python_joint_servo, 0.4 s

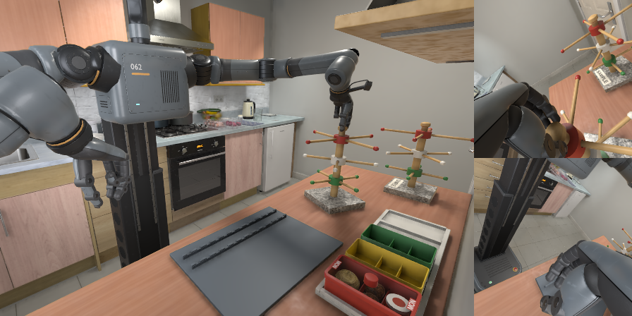R joints 11 83 -22 101 -62 86 79, 387 -298 258, 0 0 -100, -41 91 0, 22, tips 17 28 123, 25 67 125, 6 66 125, -13 40 66. L joints 62 74 -55 72 -130 105 -77, 588 492 321, 0 5 -100, 15 -99 -5, 28, tips 17 -23 124, 25 -67 125, 6 -68 125, -13 -40 66. Torso joints 833. Base. Camera 872 -457 474, -62 72 -30, 76 65 0
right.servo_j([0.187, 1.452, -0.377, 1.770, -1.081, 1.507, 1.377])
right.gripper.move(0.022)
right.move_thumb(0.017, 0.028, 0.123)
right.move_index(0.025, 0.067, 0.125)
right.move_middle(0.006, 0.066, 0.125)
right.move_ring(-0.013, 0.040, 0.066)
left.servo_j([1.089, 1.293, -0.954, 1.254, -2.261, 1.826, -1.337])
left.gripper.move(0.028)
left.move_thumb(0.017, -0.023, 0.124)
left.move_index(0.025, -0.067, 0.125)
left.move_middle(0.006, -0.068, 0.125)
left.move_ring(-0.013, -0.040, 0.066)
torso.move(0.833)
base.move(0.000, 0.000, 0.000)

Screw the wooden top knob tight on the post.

right.move_thumb(0.017, 0.027, 0.124)
left.servo_j([0.988, 1.493, -0.938, 1.486, -2.177, 1.485, -1.706])
left.gripper.move(0.010)
left.move_thumb(0.018, -0.042, 0.119)
left.move_index(0.024, -0.059, 0.122)
left.move_middle(0.006, -0.057, 0.121)
left.move_ring(-0.013, -0.040, 0.063)
